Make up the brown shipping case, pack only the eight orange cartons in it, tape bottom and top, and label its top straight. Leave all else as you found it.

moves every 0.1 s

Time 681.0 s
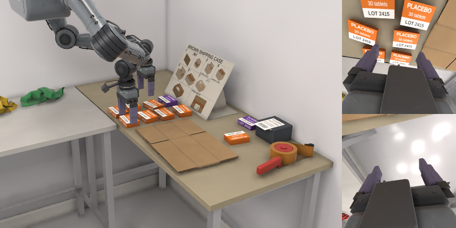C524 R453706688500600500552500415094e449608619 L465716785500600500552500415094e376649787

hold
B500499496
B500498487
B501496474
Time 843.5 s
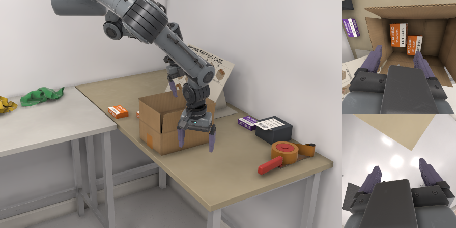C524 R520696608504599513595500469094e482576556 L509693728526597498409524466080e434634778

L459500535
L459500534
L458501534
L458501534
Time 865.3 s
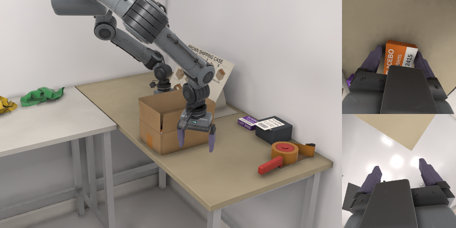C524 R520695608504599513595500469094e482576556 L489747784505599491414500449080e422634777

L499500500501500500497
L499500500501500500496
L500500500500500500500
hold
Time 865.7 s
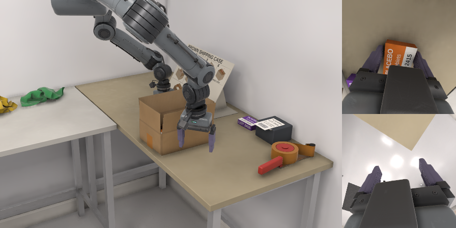C524 R520696608504599513595500469094e482576556 L489747784505599491414500449076e421634777

L501500500500500500497
L500500500
L500500500500500500497
hold
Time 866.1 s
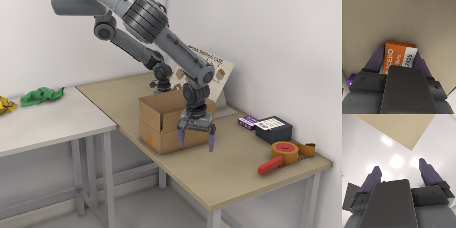C524 R520696608504599513595500469094e482576556 L489747784505599491414500449070e422634777

L500500500500500500497
hold
L500500500500500500497
hold
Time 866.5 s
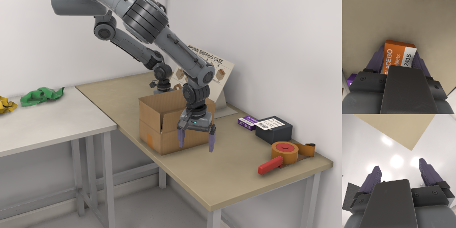C524 R520696608504599513595500469094e482576556 L489747784505599491414500449065e422634777

L500496500
L500477500
L500458499
L500450496500501499500e475497498
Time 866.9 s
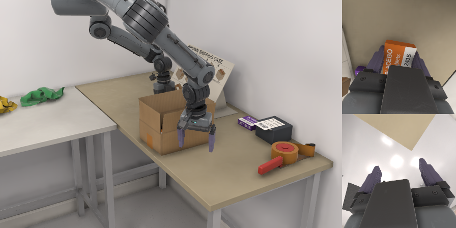C524 R520696608504599513595500469094e482576556 L489734784506599492414501449065e416633778

L502450490501502497500e477498494
L503453483502504495500e477497494
L504455479503506493500e477496494
L505455477503507492500e479497493
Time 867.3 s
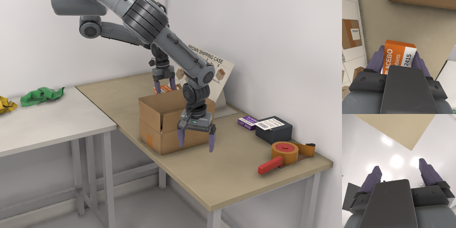C524 R520696608504599513595500469094e482576556 L490713776514599495411511456065e405632775

L506455475503507492500
L506458472504507492500
L506464469503506493500
L506474463502504495500
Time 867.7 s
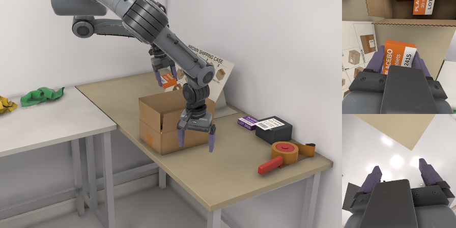C524 R520696608504599513595500469094e482576556 L493697766524597498409522464065e398631772

L507485457
L507493452
L508498450
L507500449
